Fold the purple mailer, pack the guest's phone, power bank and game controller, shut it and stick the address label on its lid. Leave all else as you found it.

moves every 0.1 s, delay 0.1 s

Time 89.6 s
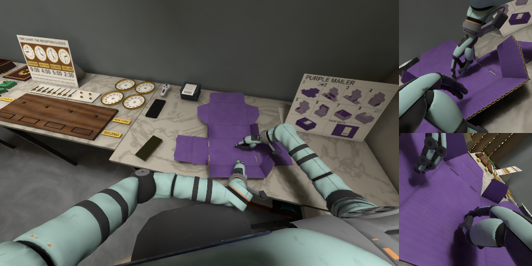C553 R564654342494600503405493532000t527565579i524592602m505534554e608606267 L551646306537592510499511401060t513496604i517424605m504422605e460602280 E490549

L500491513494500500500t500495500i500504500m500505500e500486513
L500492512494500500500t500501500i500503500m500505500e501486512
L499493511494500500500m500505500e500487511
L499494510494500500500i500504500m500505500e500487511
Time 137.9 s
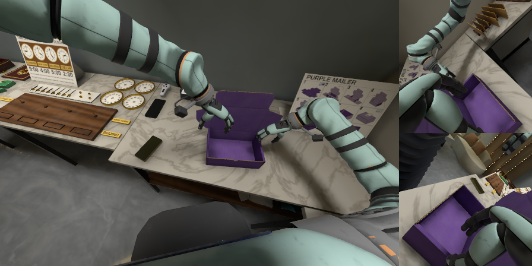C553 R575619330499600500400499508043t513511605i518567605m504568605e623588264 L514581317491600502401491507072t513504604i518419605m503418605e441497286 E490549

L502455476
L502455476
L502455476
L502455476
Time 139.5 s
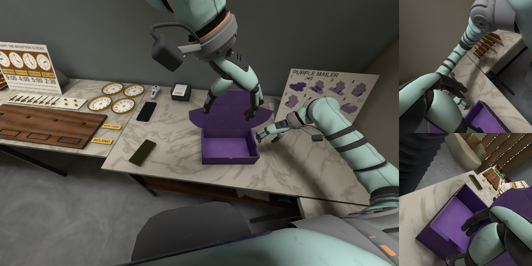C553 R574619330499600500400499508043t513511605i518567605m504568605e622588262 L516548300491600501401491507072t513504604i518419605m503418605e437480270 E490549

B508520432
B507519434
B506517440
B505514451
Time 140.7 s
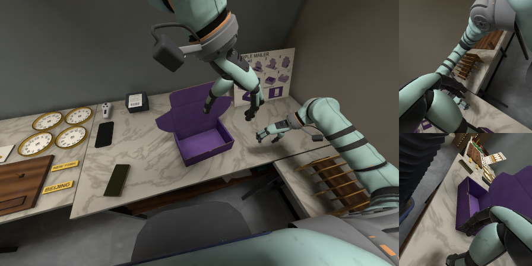C554 R574619330499600500400499508043t513511605i518568605m504568605e622588261 L516548300491600501401491507072t513504604i518419605m503418605e436480269 E490549

B499521433
B499521434
B499519439
B499516449
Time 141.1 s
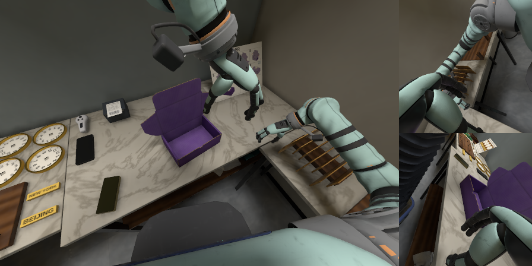C553 R575619330499600500400499508043t513511605i518568605m504568605e623589265 L516548301491600501401491507072t513504604i518419605m503418605e438480269 E490549

B499512462
B499507478
hold
hold
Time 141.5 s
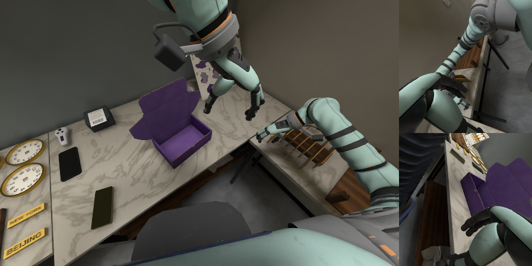C553 R575619330499600500400499508043t513511605i518568605m504568605e623589265 L517548301491600501401491507072t513504604i518419605m503418605e438480269 E490549

hold
hold
hold
hold
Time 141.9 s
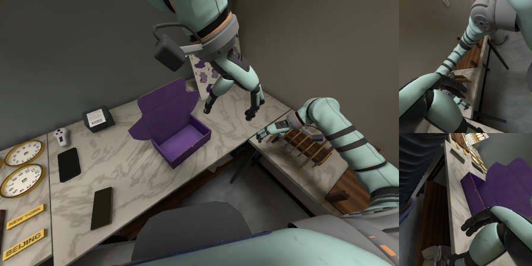C553 R574619330499600500400499508043t513511605i518568605m504568605e622588264 L516548300491600501401491507072t513504604i518419605m503418605e437480268 E490549

hold
hold
hold
E505500
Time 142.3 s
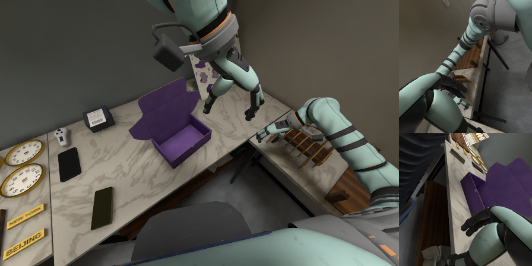C553 R575619330499600500400499508043t513511605i518568605m504568605e623588265 L517548300491600501401491507072t513504604i518419605m503418605e438480268 E490549

E523496
E552491
E585486
E614481
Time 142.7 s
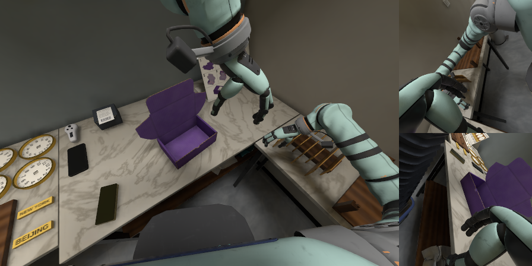C552 R587620319499600500402499522043t513511605i518568605m504568605e626589248 L525549297491600502403491520072t513504604i518419605m503418605e443481276 E498548

E633478
E641476
E636477
E620480
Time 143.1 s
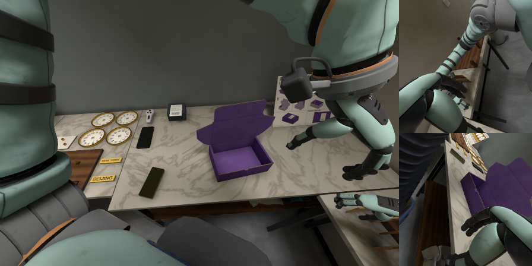C547 R618621267499600500424499565043t513511605i518568605m504568605e618590186 L554550277494600506424491564072t513504604i518419605m503418605e471482298 E526543

E592484
E558490
hold
hold
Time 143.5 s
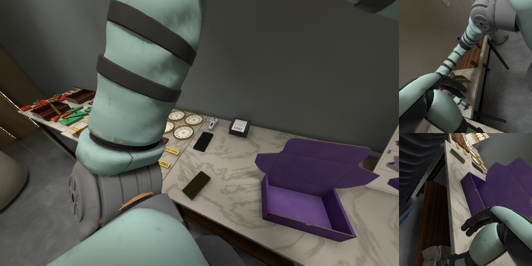C541 R621623210500600500462499592043t513511605i518568605m504568605e585592137 L568552248497600509461491592072t513504604i518419605m503418605e504484304 E553539

hold
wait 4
Lt500502500i500496499m500499500
Lt500510498i500487496m500492498
Lt500520492i500478490m500483493
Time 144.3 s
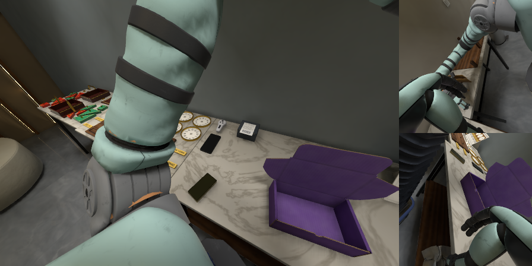C541 R621623207500600500464499593043t513511605i518568605m504568605e583592135 L569552247497600509463491593075t513505604i518417605m503418605e506484304 E555538

Lt499523487i500477487m500476488
Lt499518487i500483488
Lt500510491i500491493m500486491
Lt504505495
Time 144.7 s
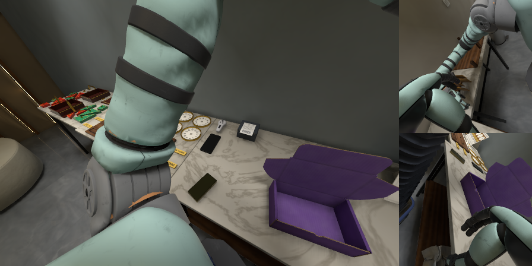C541 R621623207500600500464499593043t513511605i518568605m504568605e583592135 L569552247497600509463491593080t512528592i518392591m503394594e506484304 E555538

Lt502502498
hold
L498499502t498499500i500501501m500501501
L492507517500507500500
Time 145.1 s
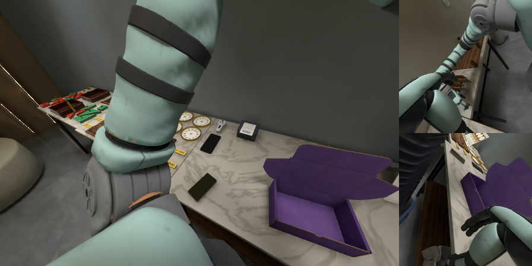C541 R621623207500600500464499593043t513511605i518568605m504568605e583592135 L569552247497600509463491593080t514531589i518390590m503389591e506484304 E555538

L485518537499516501500t499499501i500502501m500502502
L482523548499520501500t500498502i500503502m500501501
L481524551500521501500t500499501i500502501m500501501
L480524549500522501500t500498501i500502501
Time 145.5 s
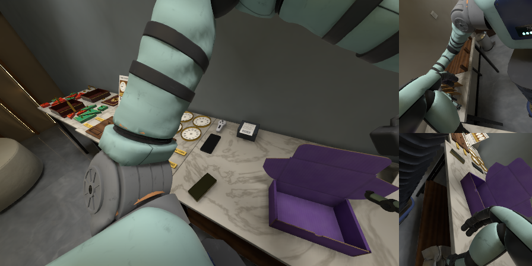C541 R621623207500600501464499593043t513511605i518568605m504568605e583592135 L563561263499600508486492599080t513530591i518392592m503391592e504493321 E555538

L480524547500522502500t500499500i500500501m500501501
L481523547500521502500t500498501i500501500
L481523547500521501500t500492505i500505503m500504501
L481524549500521501500t500499502i500501501m500502502
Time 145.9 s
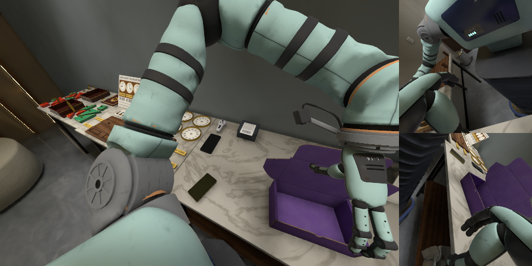C541 R621623207500600501464499593043t513511605i518568605m504568605e583592135 L556570281500600507515493599080t513528591i518393592m503392593e501501332 E555538

L481525550500522502500t500496503i500504503m500503501e495516515
L481524549500522502500t500504498i500498500m500499501e496513511
L481523548501521501500t500499500i500502501m500501501
L481524548501521501500t500491505i500507503m500504502
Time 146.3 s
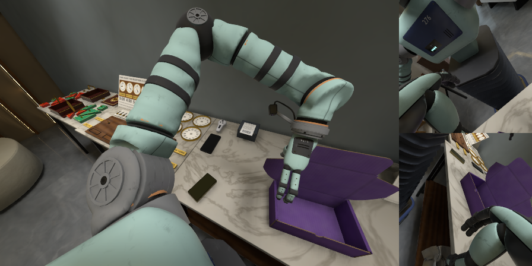C541 R621623207500600500464499593043t513511605i518568605m504568605e583592135 L547583305501600505550495587080t513526594i518396595m503394594e497510341 E555538

L481524548501521502500t500498501i500502501m500503502
L481524549501521502500t500498502i500503502m500502501
L481524549500522501500t500506497i500496499m500499501
L481524549500522501500t500501499i500499499m501500500
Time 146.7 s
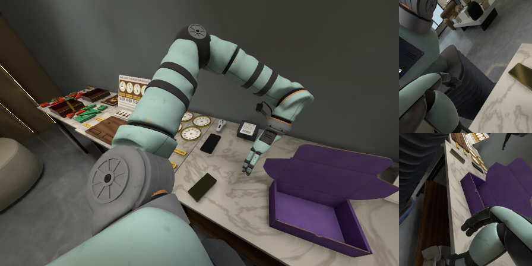C541 R621623207500600500464499593043t513511605i518568605m504568605e583592135 L539594326501600504575497567080t513522596i518400597m503397596e495516345 E555538

L482524549501521501500t500492504i500506503m500505502e500514507
L481524548501521501500t500498501i500501501m500502501e497519510
L481524548501522501500t500496502i500504502m500502501e497518509
L481524549501522501500t500507496i500498499m500499500e497518508
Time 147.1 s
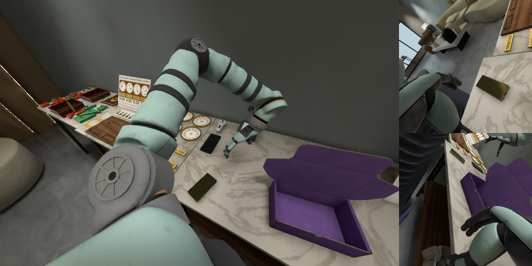C541 R621623207500600501464499593043t513511605i518568605m504568605e583592135 L532605348501600502592498539080t513519598i518401598m503399598e493523349 E555538

L481523548501521501500t500501500i500500501m500501501e495518508
L482523548501521501500t500496502i500503502m500502501e496520508
L482523549500522501500t500501500i500499500m500500501e495521508
L481524548500522501500t500499501i500501500m500502502
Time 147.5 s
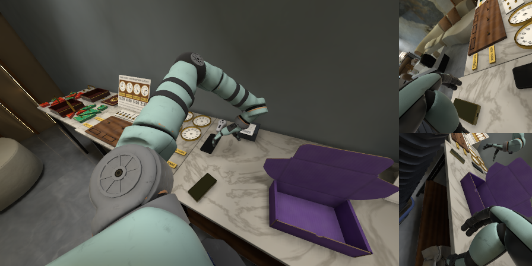C541 R621623207500600500464499593043t513511605i518568605m504568605e583592135 L524616369500600501600500507080t513520598i518402599m503400599e491531352 E555538

L481524548501521500500t500495502i500505502m500502501e493520507
L481523548501521500500t500501500i500501501m500501501e492522506
L482523549501522501500t500498501i500501501m500502501
L482523549501522500500t500494502i500503501m500503501
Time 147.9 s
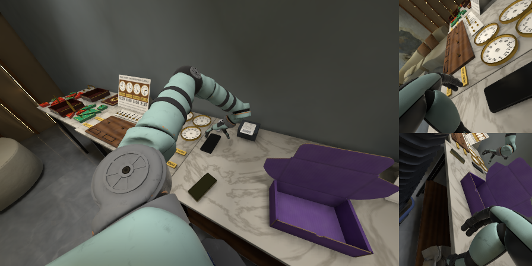C541 R621623207500600500464499593043t513511605i518568605m504568605e583592135 L516628390499600500597501475080t513519599i518404600m503401600e488541354 E555538

L482524546501521500500t500501500i500501500m500501501
L487514531501514500500t500497501i500503501m500501500
L494504512501506500500t500488503i500508503m500504501
Lt500500499i500497499m501500500
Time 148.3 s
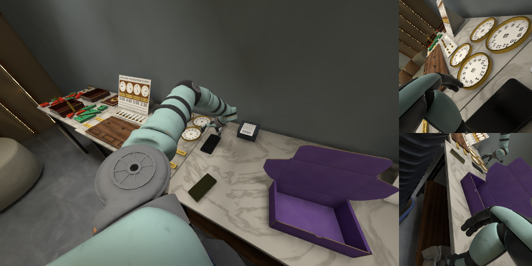C541 R621623207500600500464500593043t513511605i518568605m504568605e583593135 L510636406498600500588502452080t513516600i518406601m503403601e487548355 E555538

Lt500504499i500496499m500499501
Lm500498500
Lt500504499
L500499499
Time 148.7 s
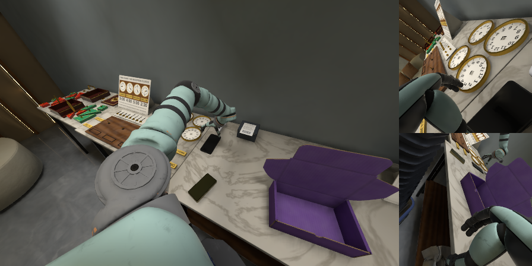C541 R621624207500600500464499593043t513511605i518568605m504568605e583593135 L510636407498600500587502452080t513517600i518404600m503403601e487548356 E555538

L501499499
hold
hold
L499513499
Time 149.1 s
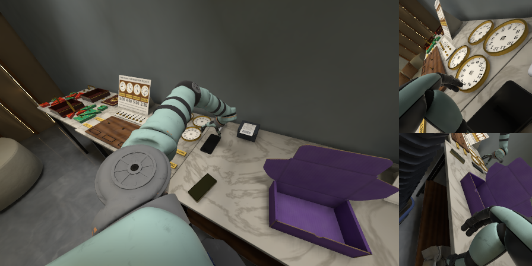C541 R621623207500600500464499593043t513511605i518568605m504568605e583593135 L511636407498600501587502452080t513518600i518404600m503403601e487548355 E555538

L499527500
L500531501
L499529501
L499522500
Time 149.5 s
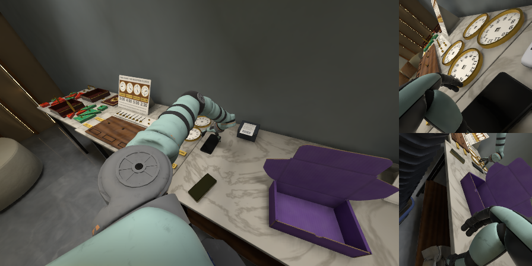C541 R621623207500600500464500593043t513511605i518568605m504568605e583593135 L511650407498600500588502452080t513518600i518404600m503403601e491559354 E555538

L499514499
L499510499
L499509499
L499505499
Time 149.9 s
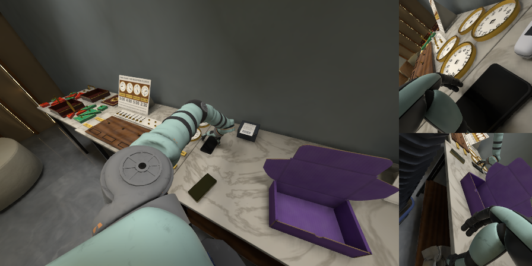C541 R621623207500600500464499593043t513511605i518568605m504568605e583593135 L511656407498600500588502452080t513518600i518404600m503403601e493565353 E555538

L499501499
hold
Lt500497501i500504502m500503501
Lt500492504i500509505m500508504
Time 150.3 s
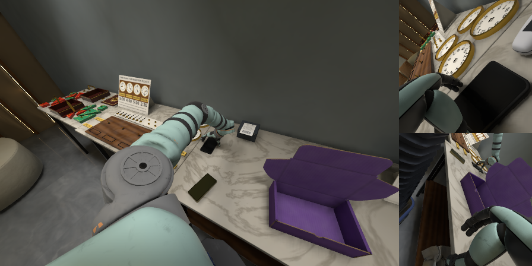C541 R621623207500600500464499593043t513511605i518568605m504568605e583593135 L510656407498600501588502452080t513518600i518404600m503403601e493565353 E555538

Lt500489505i500513505m500512504
Lt500490504i500512503m500511503
Lt500489502i500509501m500510501
Lt500491501i500501500m500506500
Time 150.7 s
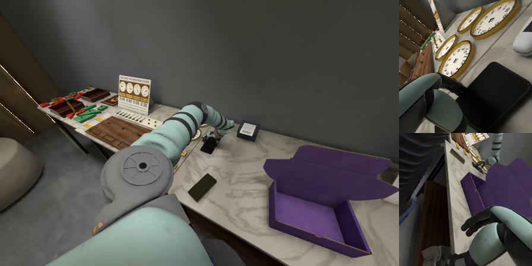C541 R621624207500600500464499593043t513511605i518568605m504568605e583593135 L511656407498600501587502452079t513507604i518417605m504415605e493565353 E555538

Lt500504499i500499500m500506500
Lt500493501i500507501m500503500
Lt501479503i500518502m500507501
Lt502463501i499524501m500511501
Lt502460499i499525500m500513500
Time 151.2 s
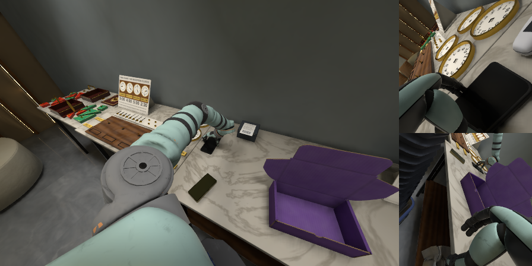C541 R621624207500600500464499593043t513511605i518568605m504568605e583593135 L511656407498600501587502452075t513505605i518418605m504417605e493565353 E555538

hold
L499498500i499526500
L499489500
L499478500
L499470499
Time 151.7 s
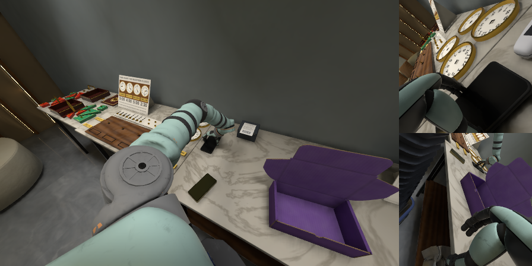C541 R621623207500600500464500593043t513511605i518568605m504568605e583593135 L511653407498600501587502452074t513504605i517418605m503417605e492563353 E555538

L499465499
L500464499
L500467499
L499480499
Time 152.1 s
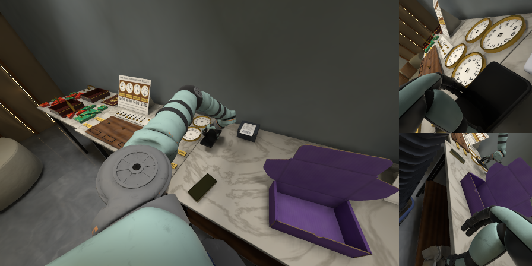C541 R621623207500600500464499593043t513511605i518568605m504568605e583593135 L511639407499600501587502451074t513504605i517418605m503417605e489551355 E555538

hold
L499498500
hold
L501495496500501500500t500462498i500526500
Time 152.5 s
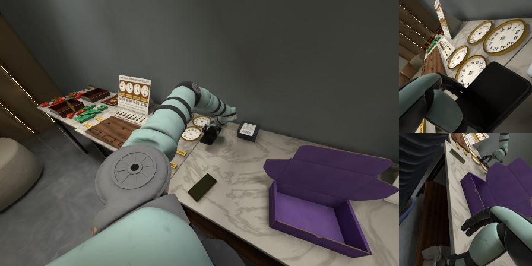C541 R621623207500600500464500593043t513511605i518568605m504568605e583593135 L511636407498600501587502452074t513504605i517418605m503417605e487548355 E555538

L507484481500507500500
L513474465500513500500e485472500
Re502500501 L516469457500516500500e483472499
L516468456500517500500
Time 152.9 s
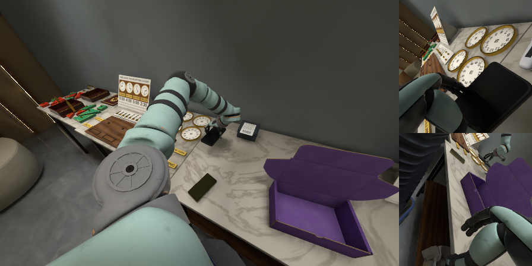C541 R621623207500600500464500593043t513511605i518568605m504568605e583592134 L515629396498600501580502440074t511504605i518418605m503417605e483540355 E555538

L516468456500517500500
L515471456499516500500
L515471456499517501500t503463499
L514471455499517501500
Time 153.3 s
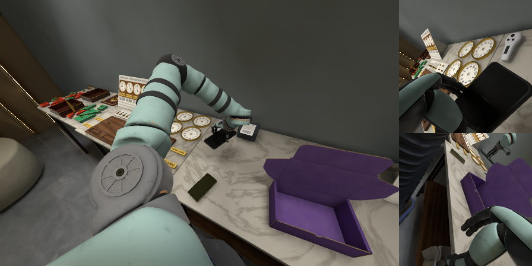C541 R621623207500600500464499593043t513511605i518568605m504568605e583592135 L522616378499600502562502421074t511504605i518418605m504417605e479528353 E555538

L514472453499517500500
L514474452499517500500
L514476452499517501500
L514477452499517501500
